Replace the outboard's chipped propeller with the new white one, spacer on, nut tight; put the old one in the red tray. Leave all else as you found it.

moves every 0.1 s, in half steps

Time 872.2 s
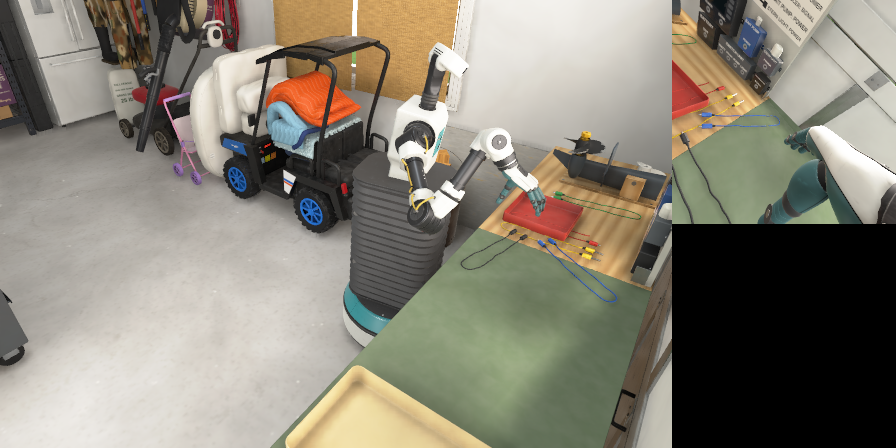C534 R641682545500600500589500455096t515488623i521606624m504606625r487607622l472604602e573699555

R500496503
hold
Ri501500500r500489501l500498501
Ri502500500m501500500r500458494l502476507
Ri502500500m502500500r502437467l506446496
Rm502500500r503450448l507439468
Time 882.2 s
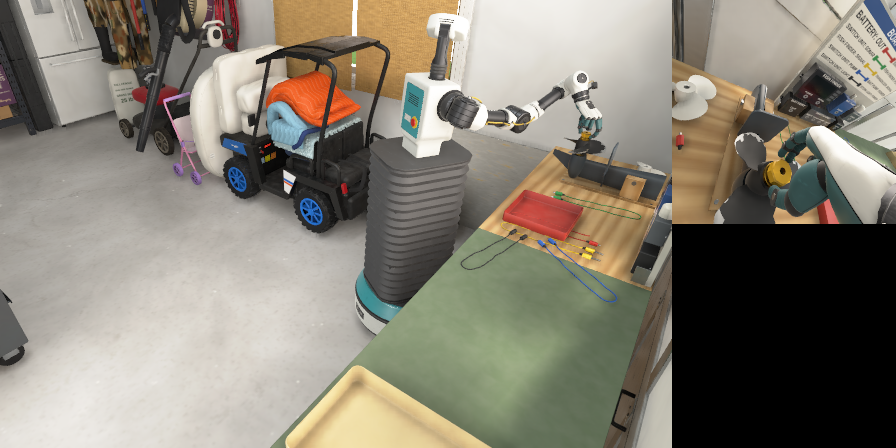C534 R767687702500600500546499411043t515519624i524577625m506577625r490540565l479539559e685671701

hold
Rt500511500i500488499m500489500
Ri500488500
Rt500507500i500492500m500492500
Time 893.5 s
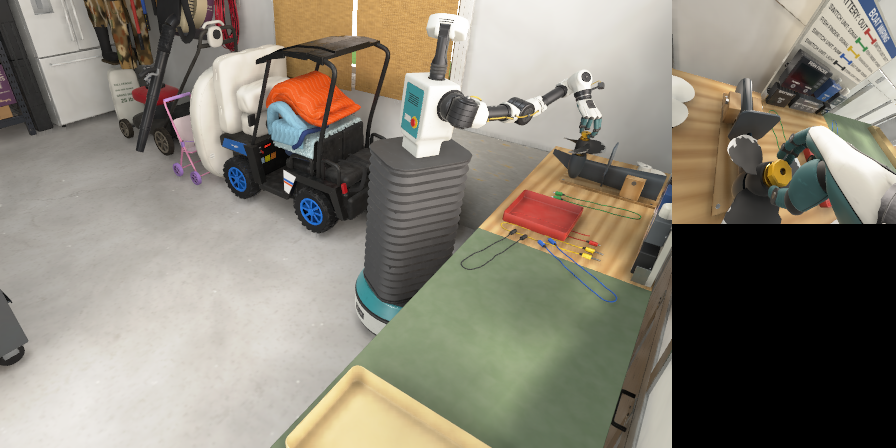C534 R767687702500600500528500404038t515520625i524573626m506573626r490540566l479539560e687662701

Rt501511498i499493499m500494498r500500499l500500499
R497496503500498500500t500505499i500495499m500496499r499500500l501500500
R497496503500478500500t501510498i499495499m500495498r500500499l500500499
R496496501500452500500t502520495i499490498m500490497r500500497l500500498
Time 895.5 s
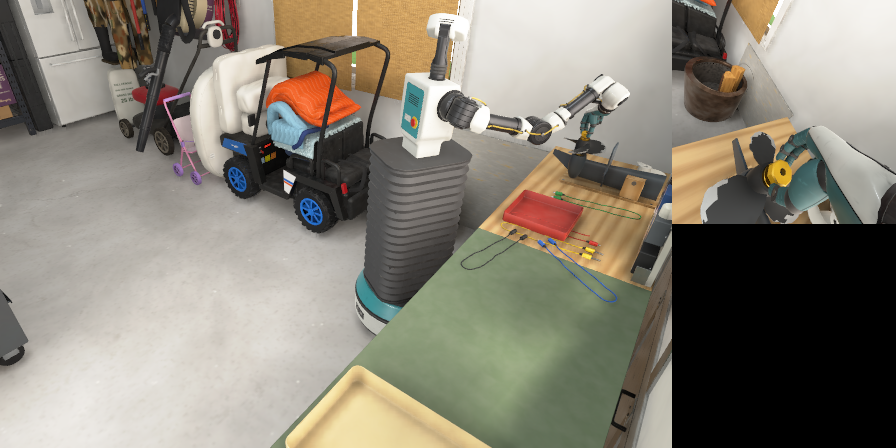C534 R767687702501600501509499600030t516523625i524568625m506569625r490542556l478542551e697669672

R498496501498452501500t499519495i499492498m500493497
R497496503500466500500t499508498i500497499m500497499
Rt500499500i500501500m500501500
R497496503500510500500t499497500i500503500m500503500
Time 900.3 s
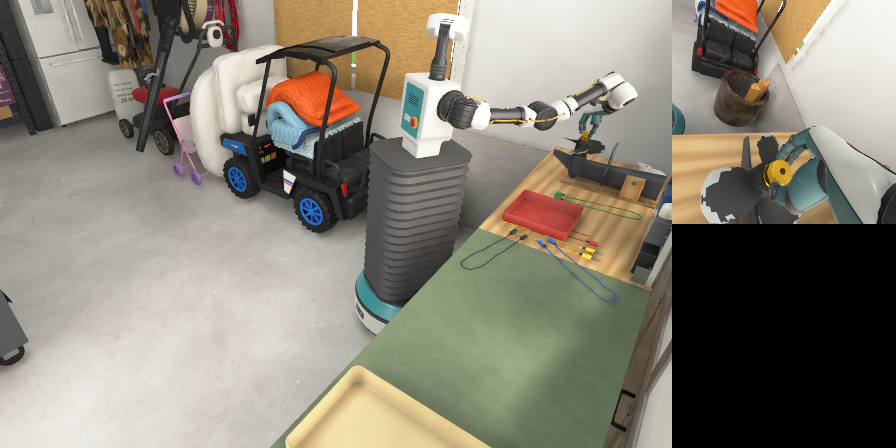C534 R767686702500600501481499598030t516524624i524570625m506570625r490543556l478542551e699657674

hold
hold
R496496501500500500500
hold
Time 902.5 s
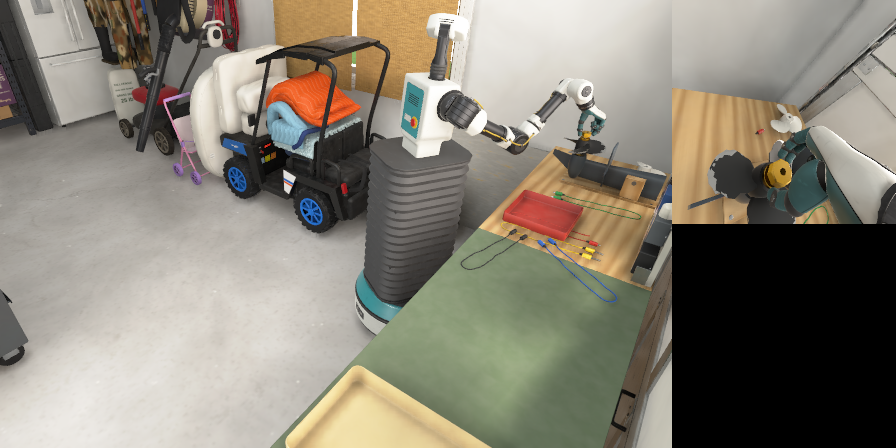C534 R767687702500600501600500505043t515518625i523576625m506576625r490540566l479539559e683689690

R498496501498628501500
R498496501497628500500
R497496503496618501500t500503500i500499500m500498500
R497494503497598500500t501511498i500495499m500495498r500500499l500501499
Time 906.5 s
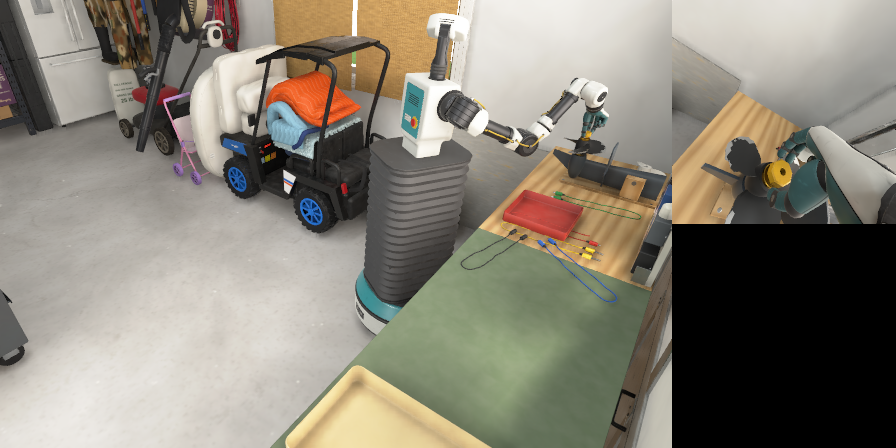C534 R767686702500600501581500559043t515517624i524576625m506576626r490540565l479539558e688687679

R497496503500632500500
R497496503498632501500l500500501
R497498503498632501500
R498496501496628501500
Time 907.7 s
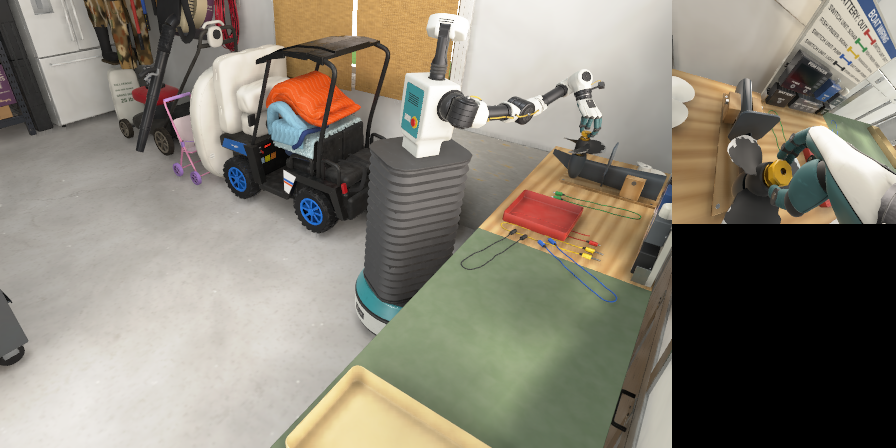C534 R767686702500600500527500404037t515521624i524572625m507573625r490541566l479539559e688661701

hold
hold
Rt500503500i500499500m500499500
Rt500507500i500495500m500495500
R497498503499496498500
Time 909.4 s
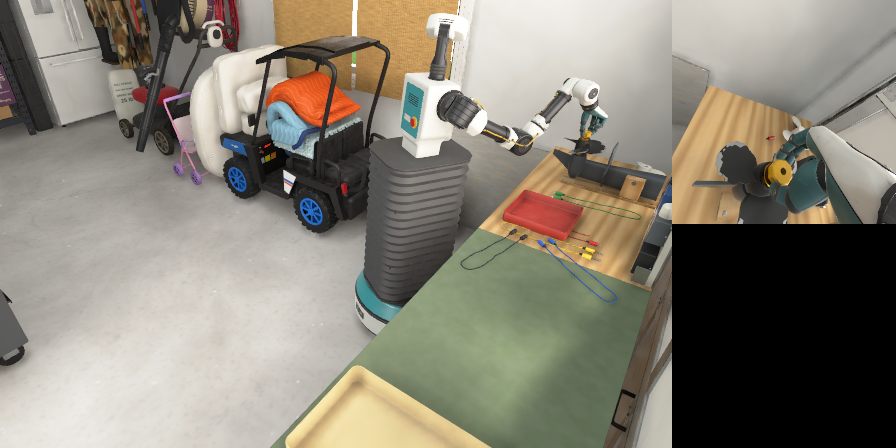C534 R767686702500600499585500552030t515524624i524569625m507570625r491540558l479540552e687688681

R498496501501366502500t501523493
R498496501501378502500t501526492i499489497m500489496
R498496501503406500500t502529491i499487497m500488496r500501499
R497496503503432500500t502531490i499486497m500487496
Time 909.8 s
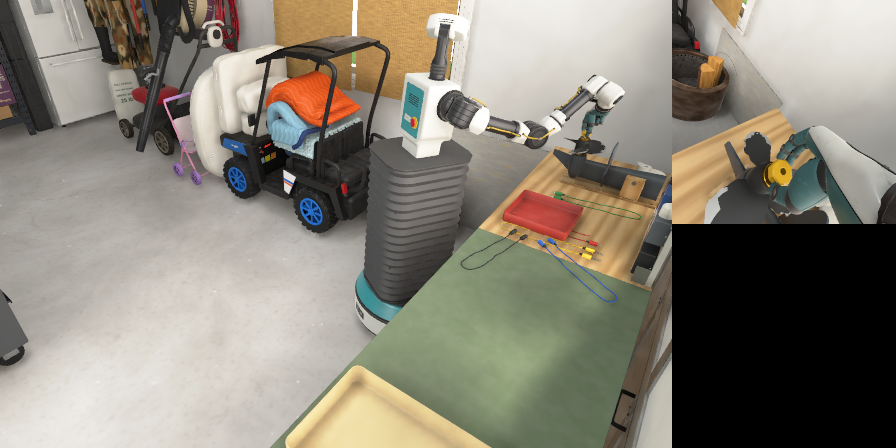C534 R767686702500600500522500598030t516524624i524569625m506570625r490541557l478541551e695675672

R497496503501448502500t501530490r500502499
R498496504501452502500m500488496
R498496504500452500500t501525493i498489497m500490497
R497496503500466500500t500511498i499495499m500496499r500499500
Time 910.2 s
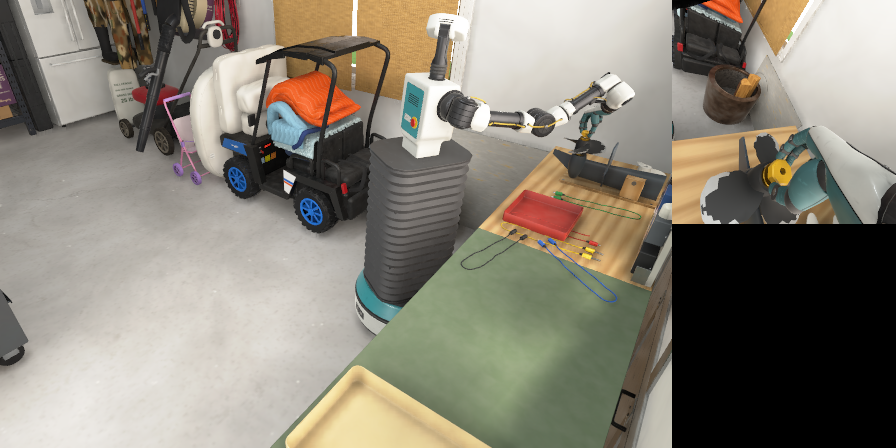C534 R767686702500600501488499599030t516524624i524569625m506569625r490543556l478541551e698661673

Rt500499500i500501500m500501500
R497496503498510501500t499498500i500503500m500503500
R496496501498530501500t499496500i500505500m500505500
R493498501498544501500t498495499i500506500m500505500r500499504l500500502
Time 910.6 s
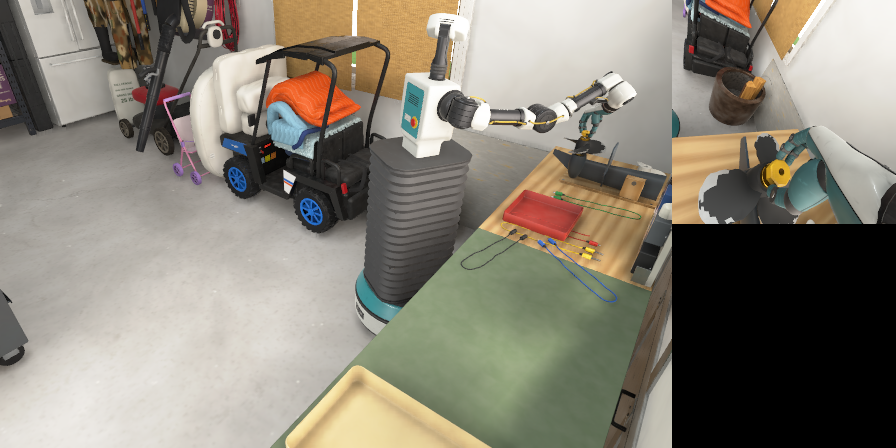C534 R767686703500600500490500599037t517520625i524572625m506572625r490542556l478541551e698661673

R493496501500548500500t498496499i500503500l500499503
R496496501500548500500t499498500i499501500r500497504l501498506
R497496500500558500500t499500500r500499505l500498505
R496498501500584500500l500500503
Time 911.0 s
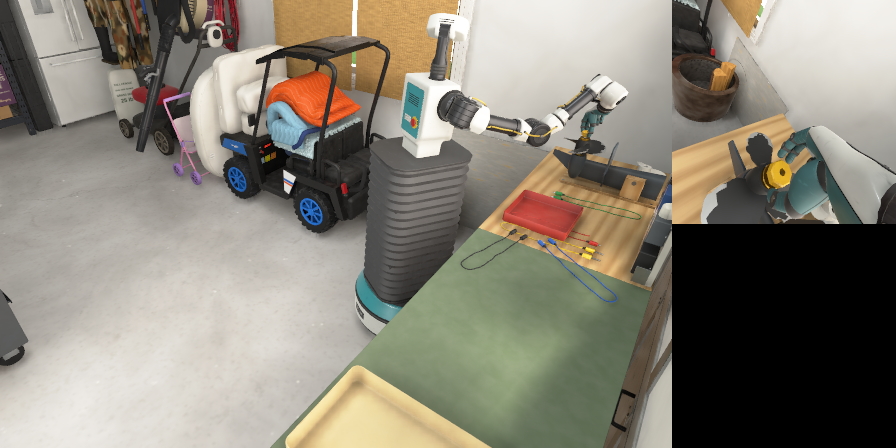C534 R767686702500600500523500597044t515517624i524576625m506576625r490539562l479539557e695675672

R497496503500608500500t500501500r500501503l500500502
R495496504500624500500r500500502
R497494503500628500500r500500502l500500501
R497496503500630500500l500500501
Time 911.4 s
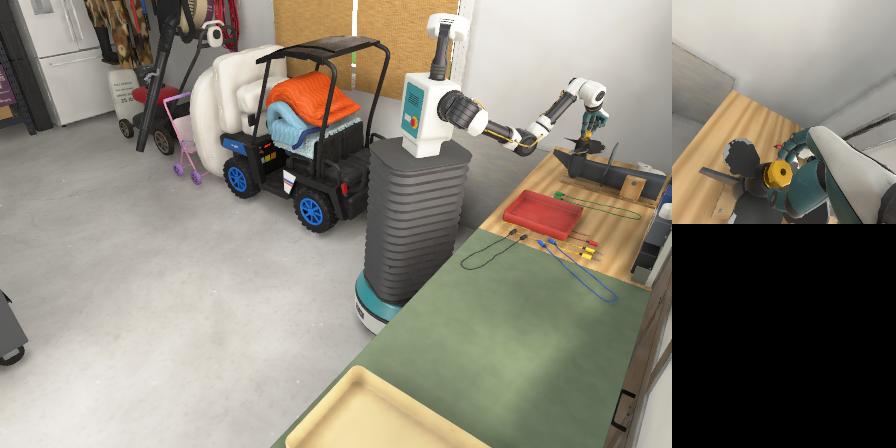C534 R767686702500600501584500554043t515518624i523576625m506576625r490540565l478539559e687688680

R498496501500632500500
R497498503498632501500
R497496503497630500500
R497496503496630501500
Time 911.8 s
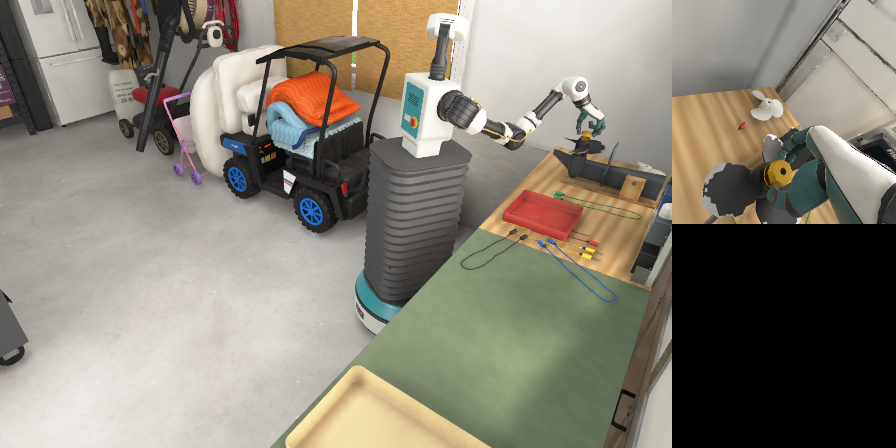C534 R767686702500600502595500469043t515518624i523576625m506576625r490540566l478539559e682686695

R497494503496620501500
R498494501497602500500t501509499i500495499m500496499r500500499l501500499
R497494503499584498500t500501500i500499500m500500501r500501500l501500500
R498496501500574500500t501512498i500494499m500494499r500500499l500500499
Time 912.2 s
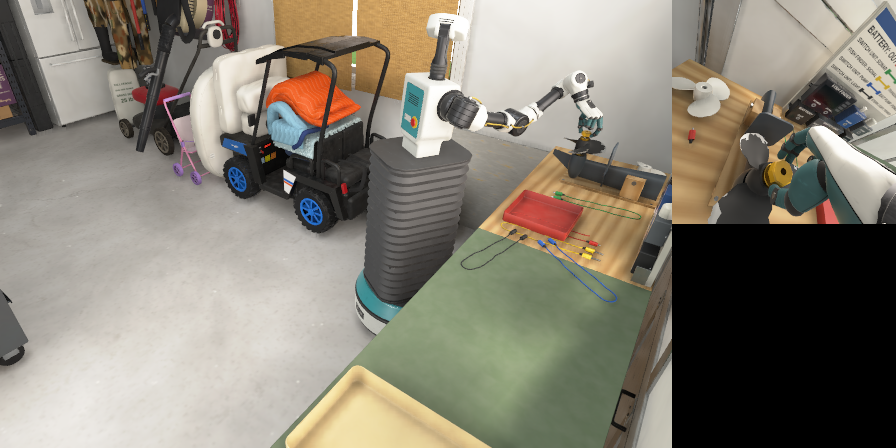C534 R767686703500600500552500415036t516522624i523573625m506574625r490540565l479539559e685672700

R496496501500560500500t499498500i500497500m500496500r500500501l500500501
R496496498500534500500i500496500m500495500
R496496501500502500500t501508499m500497499r499500500
R496496501500466500500t503527492i499489497m500489496r500500497l500500498
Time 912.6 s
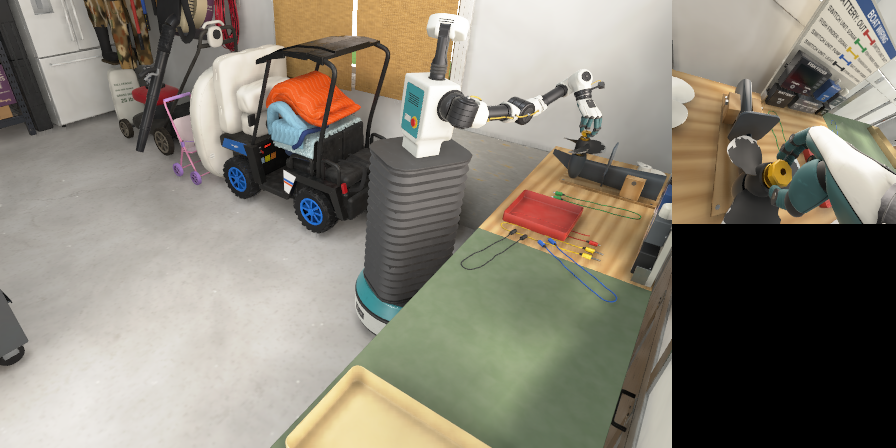C534 R767686702500600499529500404034t515522624i524570625m506570625r490540566l479539560e687662701

R494496502500442500500t505543483i498481494m499481492
R496496501500432500500t505543480i497478492m499479491r500500497l501500497
R497496500500418500500t504543480i497476492m499477490r500500497l501501498
R497496500500398500500t504540482i497477493m500478491r500500497l501501498
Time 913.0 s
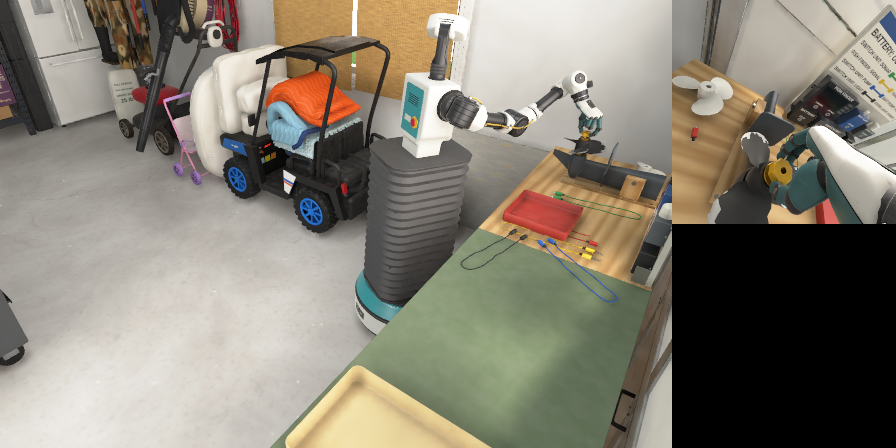C534 R767686703500600500566500425029t516526624i524570625m505570624r490540562l479540556e684676700

R497496500502380499500t503536485i498480494m500481493r500500497l500500498
R497496500500372500500t502532488i498484495m500485494r500500497l500500498
R498496501499370498500t501526492i498487497m500488496l500500498
R498496501499368498500t500522494i498490498m500490497r500501497l500501498
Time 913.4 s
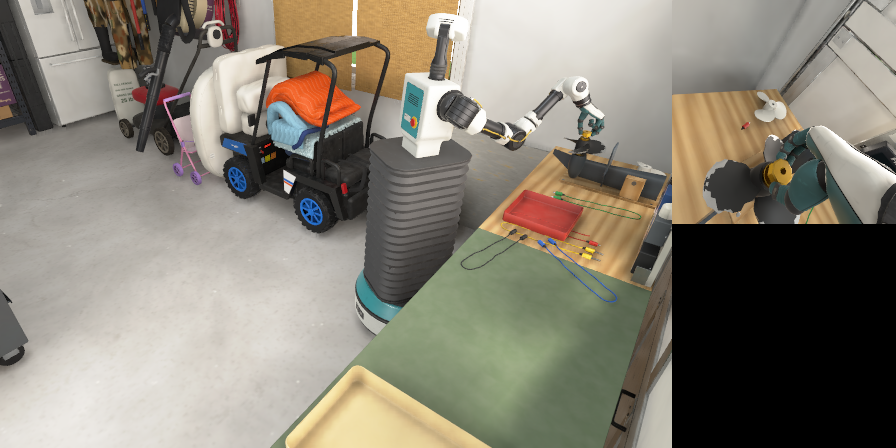C534 R767686702500600500600500497029t516525624i524569625m506570625r490540559l479540554e683688692

R498496501499368498500t500519495i498491498m500491498l500501498
R498496501500368500500t500517496i499492498m500492498l500501498
R498496501500368500500r499501499
R498496501501370502500t500520495i499491498m500491497
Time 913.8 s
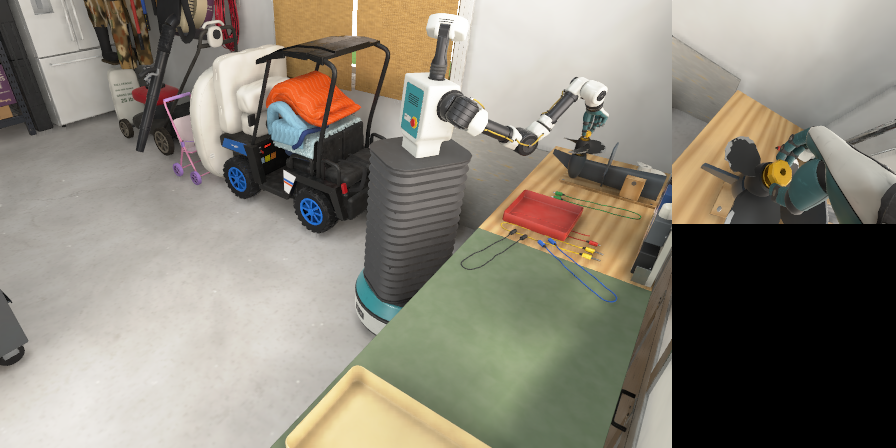C534 R767686702500600499574500567030t515524624i524569625m506569625r490541557l478541552e690685677

R498496501503386500500t500524493i498490497m500490496r500502499
R497496503503414500500
R497496503501438502500
R497496503501450502500t500526492i499489497m499490496
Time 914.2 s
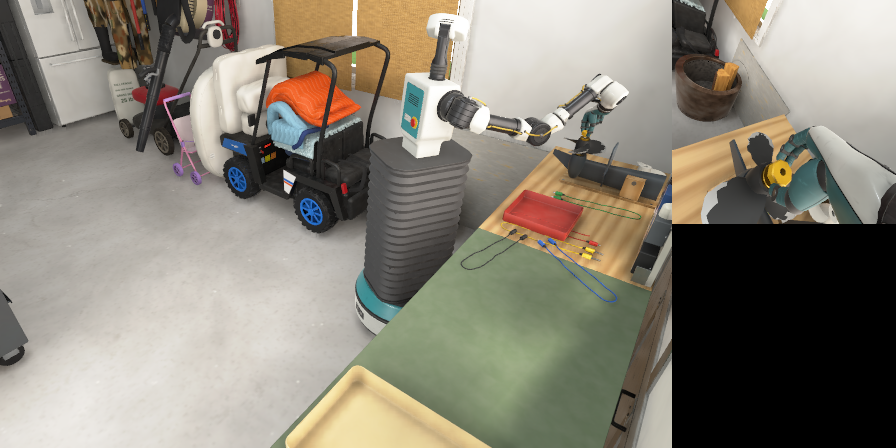C534 R767686702500600500511500599030t515523624i524568625m507569625r490543556l478542551e696671672

R498496501501452502500t500527491m499489496
R498496501500454500500
R497496503500470500500i498488497
R497496503500486500500
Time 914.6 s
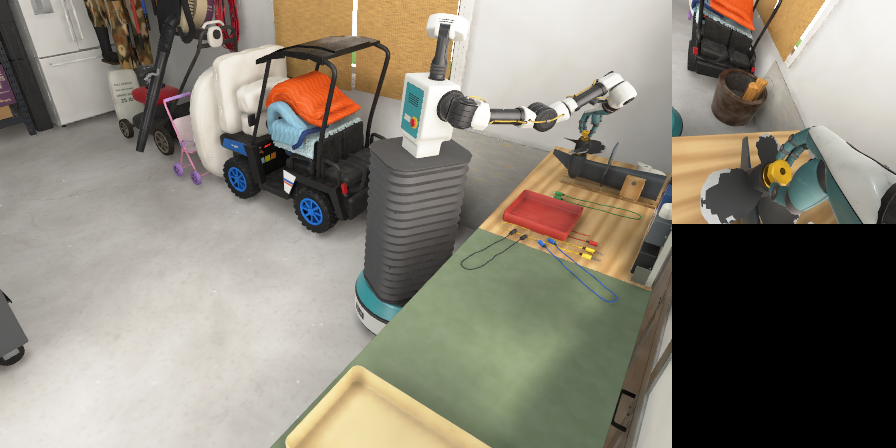C534 R767686702500600501484499599030t516524624i525569625m506569625r490543556l478541551e699657674

hold
hold
Rt499525492
R497496503500500500500
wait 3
Rt499515496i499493498m500494498
R497496503498504501500t500503500i500499500m500499500
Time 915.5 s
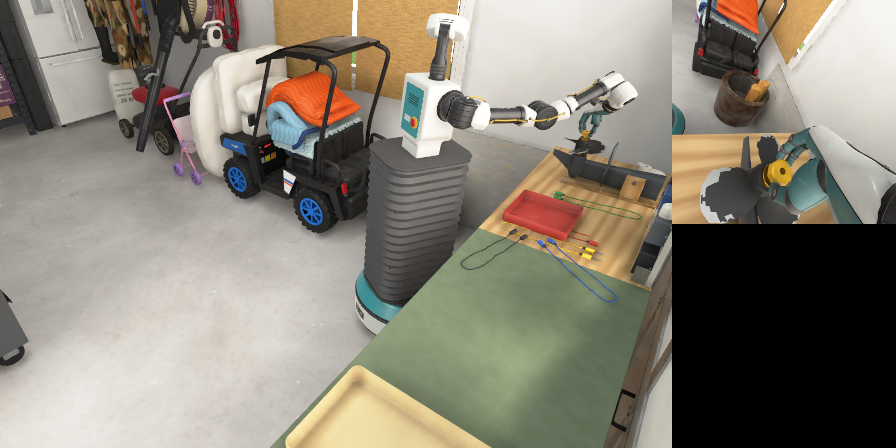C534 R767686702501600501480499598030t516524624i524569625m506569625r490543556l478541551e699656674

R497496503498518501500t500498500i500502500m500502500
R497498503498536501500t500497500i500504500m500504500
R494498502498546501500t499495500i500506500m500506500r500499501l500499501
R493496501500548503500t499496500i499505500r500497503l500499504
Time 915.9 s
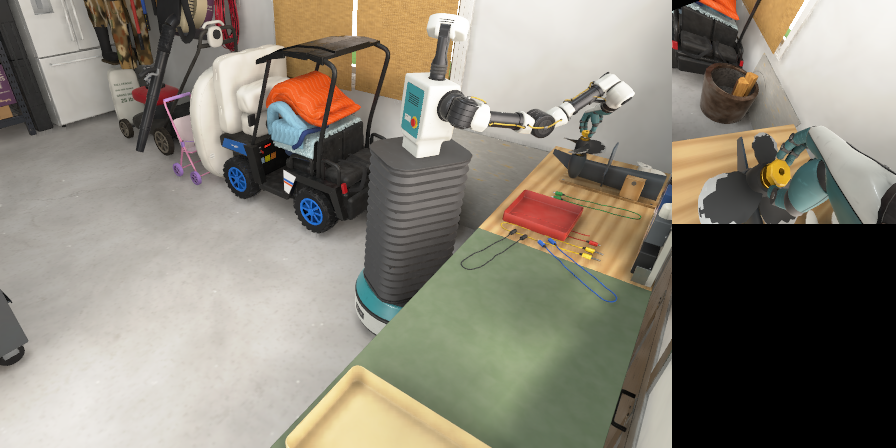C534 R767686703500600500499500600039t516519624i525573625m506573625r490542556l478541551e697666673

R493494501500548500500t499497500i499502500r500498506l500499503
R496496501500564500500t499499500r500499504l501499506
R497498503500590500500t499500500r500500503
R497498503500614500500t500501500r500500502l501499504
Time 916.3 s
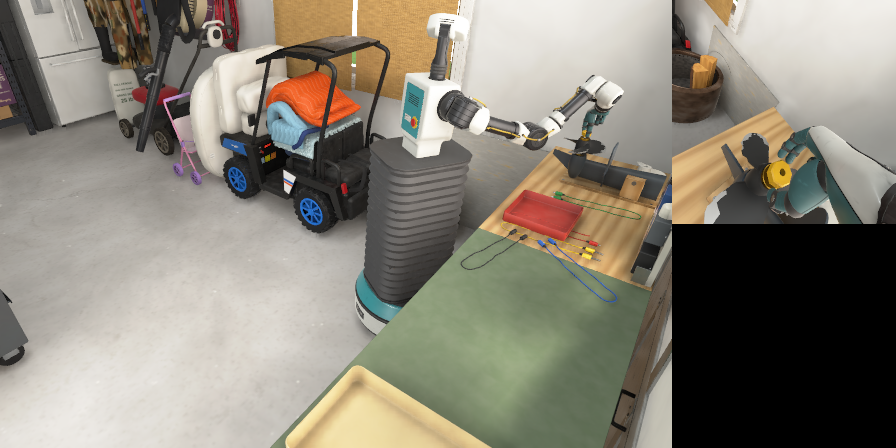C534 R767686702500600500541500591044t515517624i524576625m506576625r490540561l479540557e693679673

R497496503500626500500t500501500r500500502l500500502
R497496503500630500500r500500502l500500501
R497496503500630500500r500500502
R497498503498630501500r500500502
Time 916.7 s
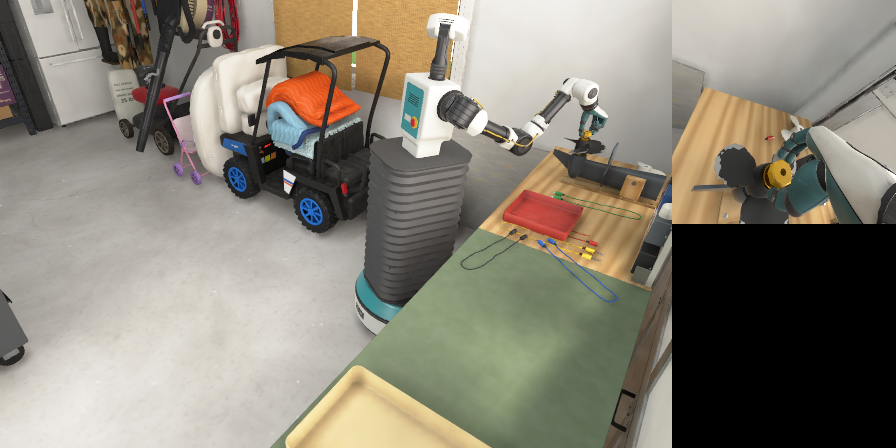C534 R767686702500600501596499530043t515518624i524576625m506576625r490540564l479539559e685689685

R498498501498632501500
R497496503497630500500
R497494503496628501500
R497494503496618501500t500503500i500499500m500499500
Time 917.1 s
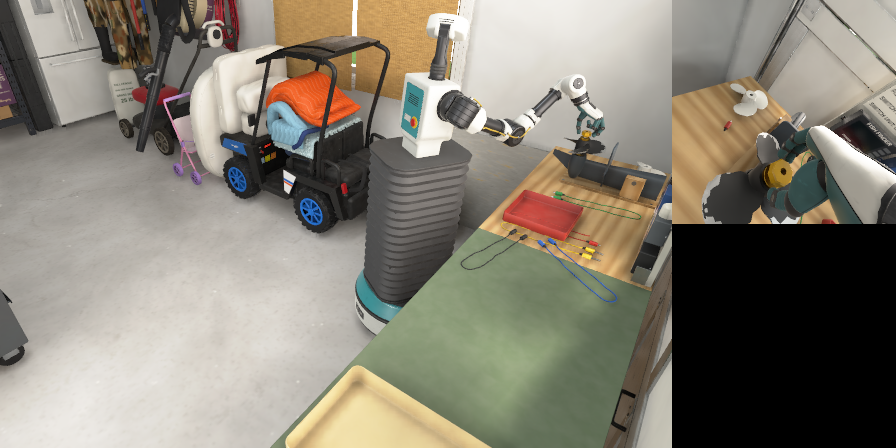C534 R767686702500600501590500456043t515518624i524576625m506576625r490540565l479539559e682682698

R497494500497600500500t501511498i500495499m500495499r500500499l500500499
R496496501499582498500t500503500i500499500m500499500r500500501l500499500
R498496501500572500500t501512498i499494499m500494499r500500499l500500499
R497494500500554500500t502522494i499489498m500490497r500500497l501500497
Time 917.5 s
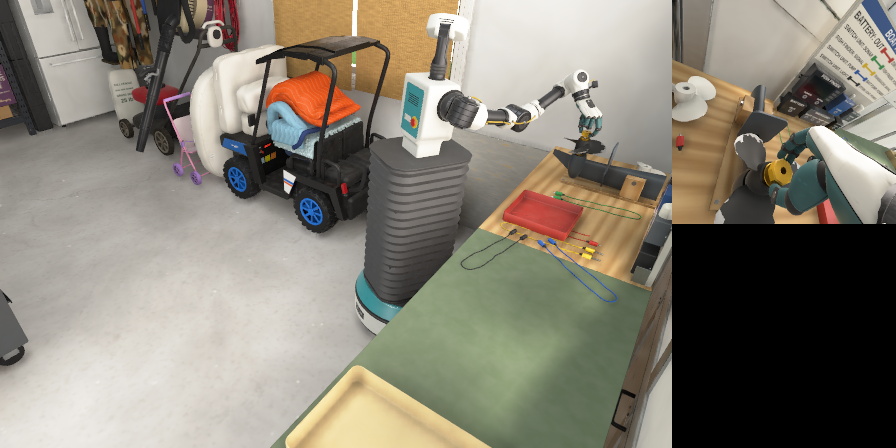C534 R767686703500600500540500408034t515523624i523573625m506573625r490540565l479539559e686667701

R497496500500530500500t504537485i498481495m500481493
R496496501500494500500t505543479i498479493m499479491r500500497
R496494498500462500500t505544479i497477493m499477491r500500497l500500498
R496494498500440500500t505542480l500500498
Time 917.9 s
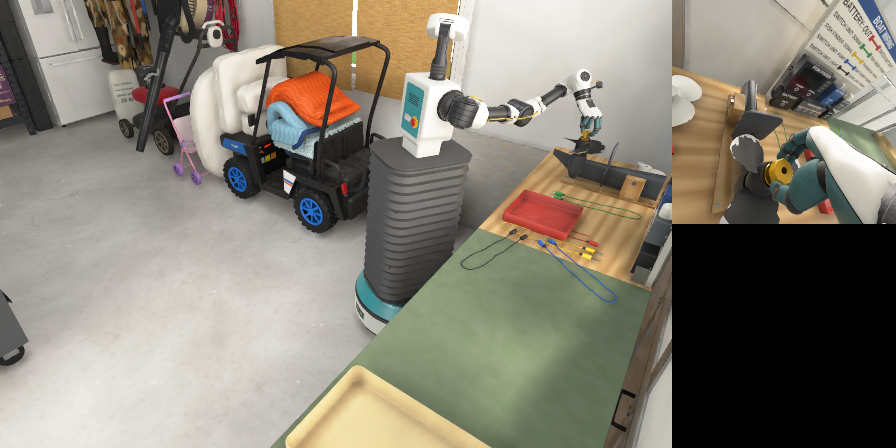C534 R767686703500600500537500407029t516526624i524570625m505571624r491540561l479539556e687666701

R496494498500430500500t504539483i498479494m501479492r499500497l500501498
R496496498500412500500t503536485i498482495m501482494r499500497l500501498
R497496500500392500500t501530489i498485496m501486495l500501498
R497496500500378497500t500523492i498490497m500489496r500501498l500501498
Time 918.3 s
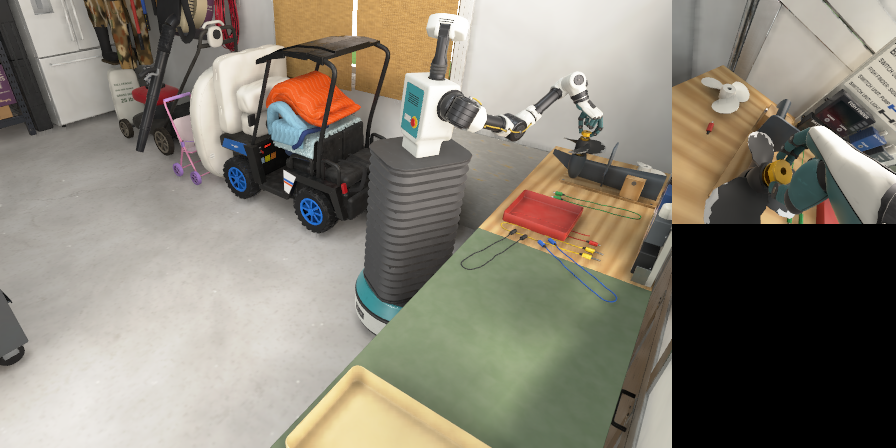C534 R767686703499600500575501434029t517525624i524569625m506570625r490540558l479540553e683681698

R497496500500372497500t499519494i499491498m500491497
R497496500499370498500t498517496i499493499m500492498r500501499l500501499
R498496501500368500500t499520495i499491498m500491497r500502499
R498496501500368500500t499525492i499489497m500489496
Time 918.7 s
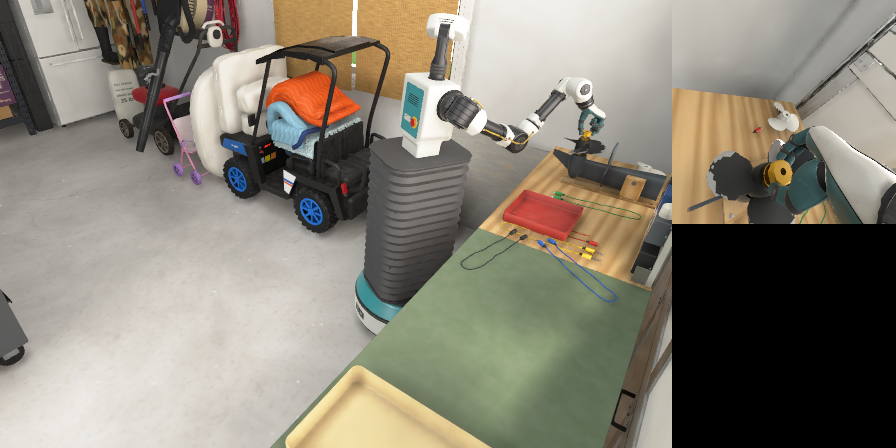C534 R767686702500600500597500523031t516524624i524570625m506570625r490541556l478541551e684688687

R498496501502368499500t500526492
R498496501502368499500t500527491m500489496
R498496501501370502500t500529490i498489497m499488496
R498496501503392500500
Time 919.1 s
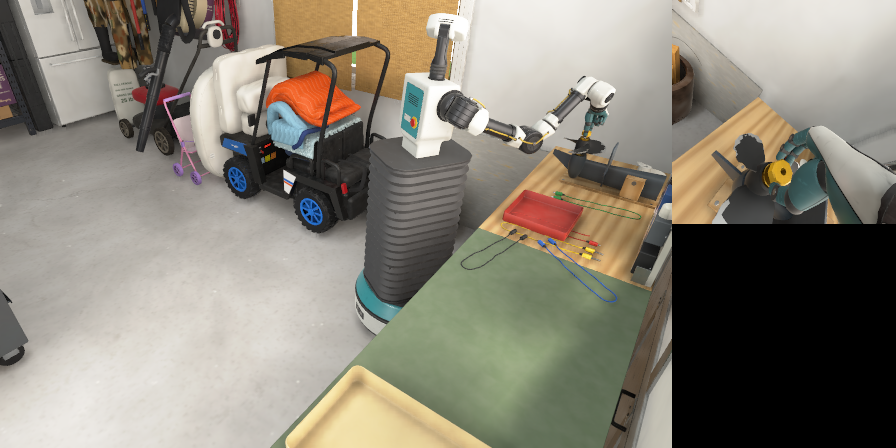C534 R767686702500600499555501584030t516524624i524569625m506570625r490542556l478542551e693680674

R498496501503420500500i498488497
R498496504503442500500
R498496504500450500500
R500496503500450500500t500527491
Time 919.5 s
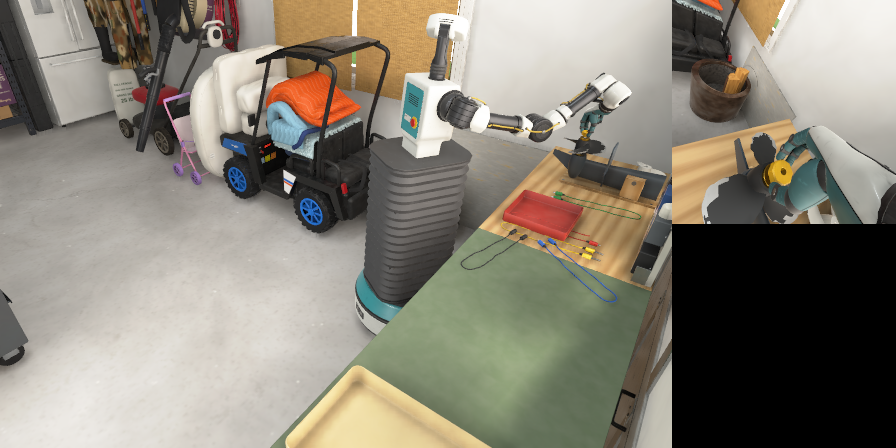C534 R767686702500600500502500600030t516525624i524569625m505570625r490542556l478542551e697667672

R498496504500456500500
R498496504501472502500
hold
Rt498526491i498489497
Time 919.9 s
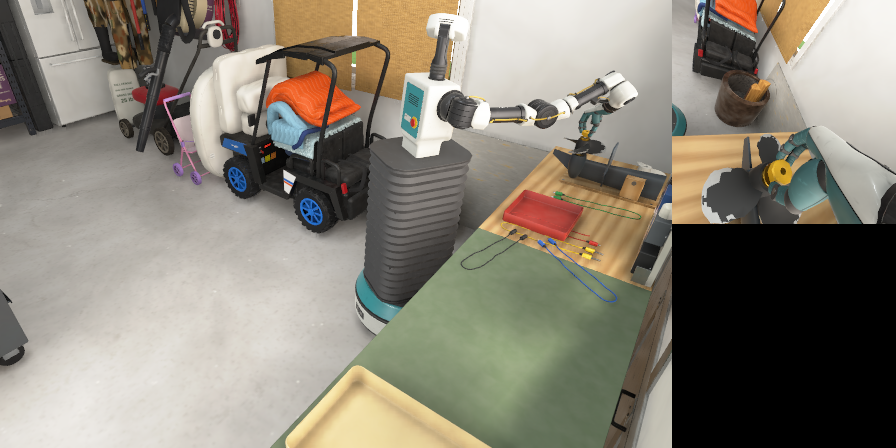C534 R767686702499600500481500598030t517525624i524569625m505570625r490542556l478542551e699655674

hold
R496496501
hold
hold
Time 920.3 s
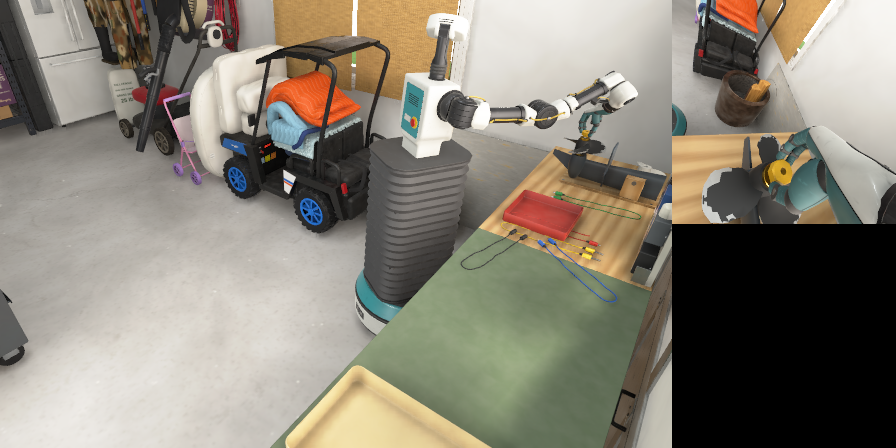C534 R767686702499600500481500598030t517525624i524570625m505570625r490542556l478542551e699656674

R497496503
hold
Rt498513497i499494499m500494498
R498496504t500499500i500499500m500499500
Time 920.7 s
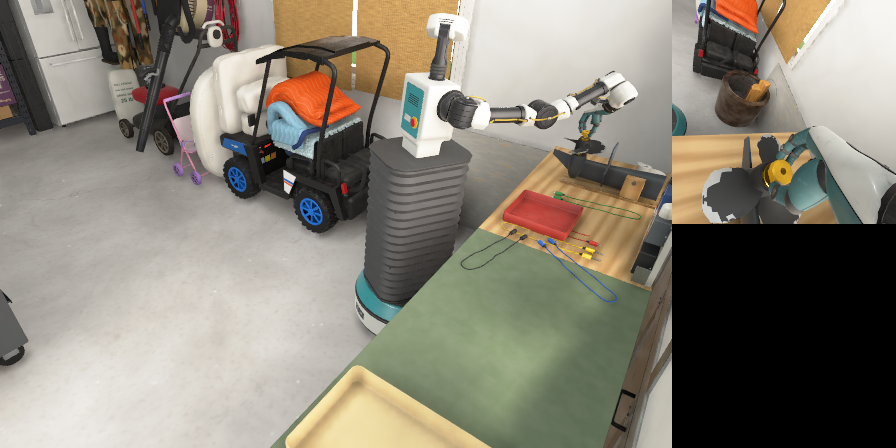C534 R767686702499600500481500598030t517525624i524570625m505570625r490542556l478542551e699655674

R498496504500510500500t500498500i500502500m500502500
R498496504500526500500t500496500i500504500m500504500
R495498504500540500500t499495500i500506500m500506500r500499502l500499501
R494496502500546500500t498495500i500504500m500504500r500497503l500499504
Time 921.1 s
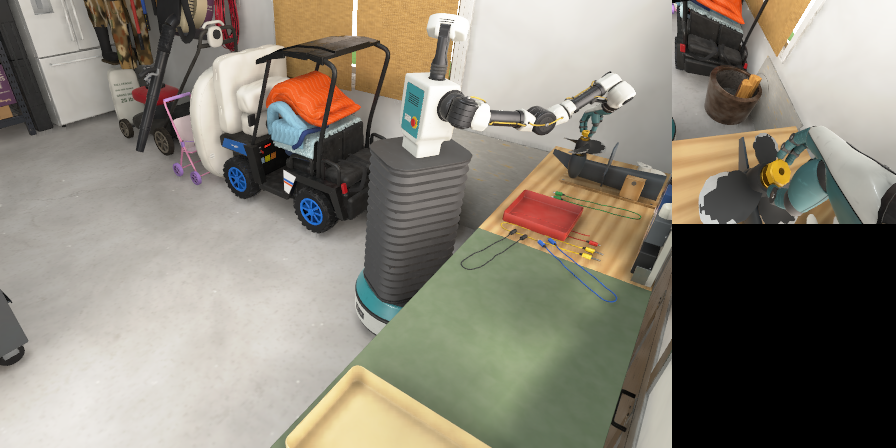C534 R767686702500600500495500600039t517520624i524574625m505574625r490542557l478541551e698664673

R493496501500548500500t498497500m501501500r500499506l500499503
R494496499500552500500t499500500m501500500r500499504l501499505
R496498501500574500500t499501500r500500503
R497498503500600500500r500500502l501499504
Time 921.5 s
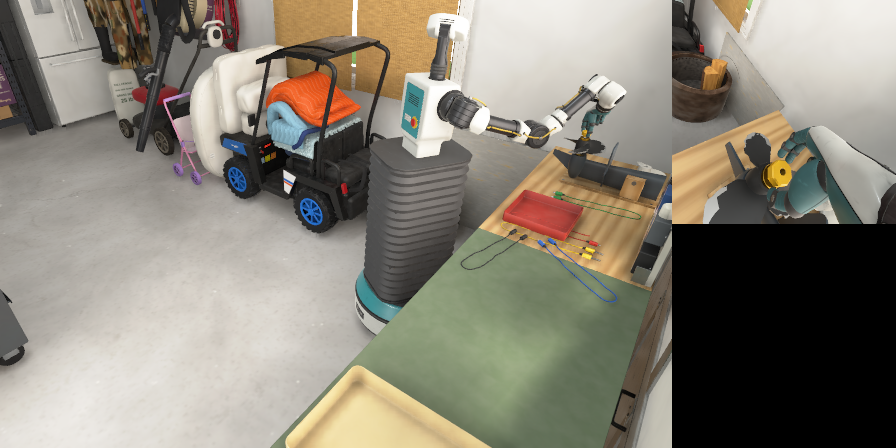C534 R767686702500600500533500595043t515518624i524576625m506576625r490540562l479540557e694677672

R495498504500620500500r500500502
R495496504500628500500r500500502
R497496503500628500500r500500502l500500501
R497496503499628498500r500500502
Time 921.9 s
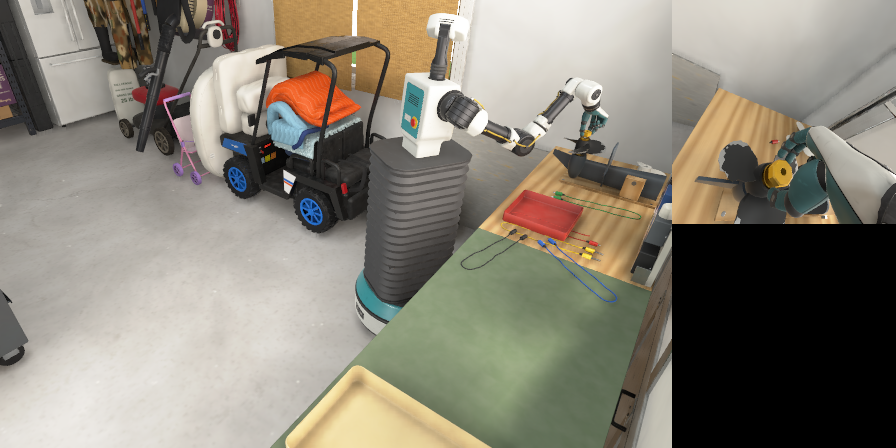C534 R767686702500600501591500541043t515518624i524576625m506576625r490540565l479539559e686688683

R498496501497630500500
R497496503498630501500t500501500i500499500m500499500
R497496503498628501500t500504500i499498500m500498500
R497496503498622501500t501515497i499493499m500494498r500500498l500500498
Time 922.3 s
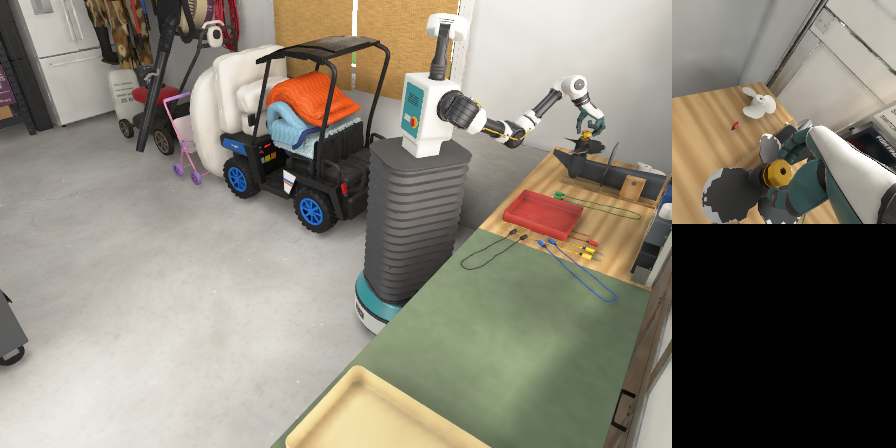C534 R767686702500600501591500458041t515519624i524575625m506575625r490540566l479539560e682684696

R497496503496604501500t500505500i500495500m500495500r499500500l501500500
R498494501497562500500t500498500i500496500r500500501
R498496501499508498500t501506499i500498500m500499500r500500501l500500501
R497496500500448500500t503525492i499490497m499490496r500501498l500500498
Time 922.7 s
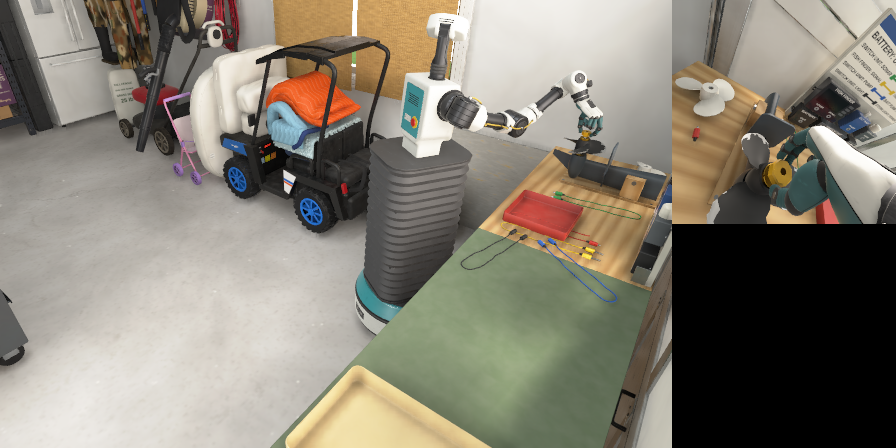C534 R767686702501600500563500423034t515522624i524571625m506571625r490540566l479539560e684676700

R496496501500406500500t505542483i498482495m499482493r500500497
R497496500500380500500t505544479i498479493m499480491r500500497l501500497
R499496498500372500500t505544479i497477493m500479491r500500497l501501497
R502496499499368498500t504542480i497478493m500479492r500500497
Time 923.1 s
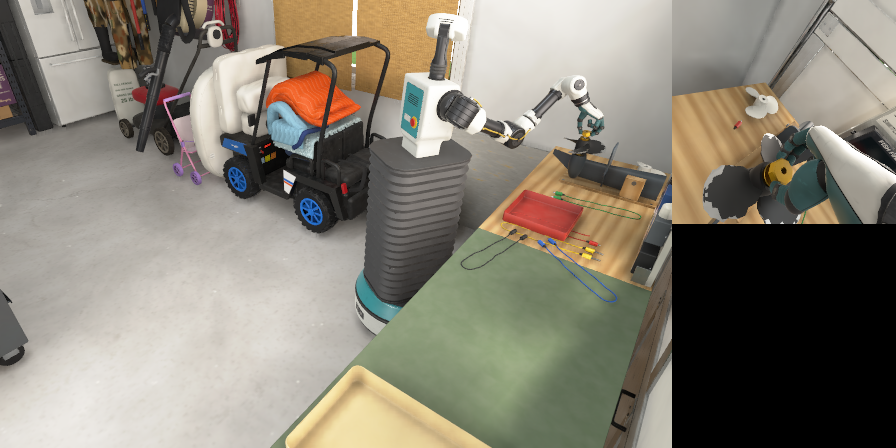C534 R767686702500600500598500482029t516526624i524570625m505570624r490540562l479539556e682687694

R500496500499370498500t503538483i497481494m500481493r500500497l500500498
R500496500500370500500t502534486i498484495m500484494r500500497l500500498
R500496500502370499500t501529490i498487497m500488496l500500498
R500494500502370499500t500523493i499490498m501491497r500501497l500501498
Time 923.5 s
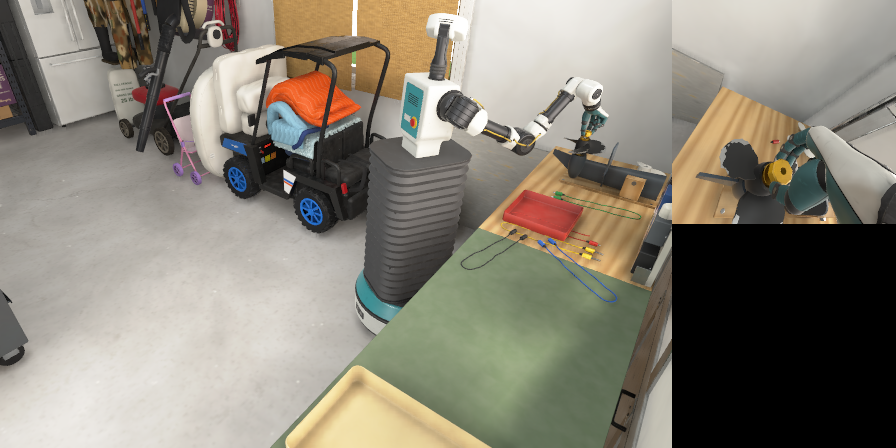C534 R767686702500600499578501562029t516525624i524569625m506570624r490540559l479540553e688686679

R501494502502372499500t500520494i499491498m500492497l500501498
R500492503503394500500t499518495i499492498m500493498
R498492501503422500500t499519495r500501499l500501499
R497492503503444500500t499524493i498489497m500490497
